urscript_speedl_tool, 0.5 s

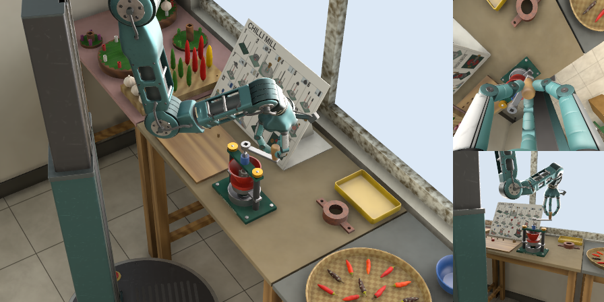R 131 1343 1454, -1 100 1, -61 0 -79, 17, tips 0 -17 151, 14 8 152, -15 9 152. Base. Camera 1590, 0 68 73, 100 0 0

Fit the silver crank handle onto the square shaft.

speedl(in_tool([0.000, 0.001, 0.022, 0.01, -0.02, -0.01]), a=5)
rq_move(250)
set_thumb([0.000, 0.000, 0.000])
set_index([0.000, 0.000, 0.000])
set_middle([0.000, 0.000, 0.000])
set_base([0.000, 0.000, 0.000])
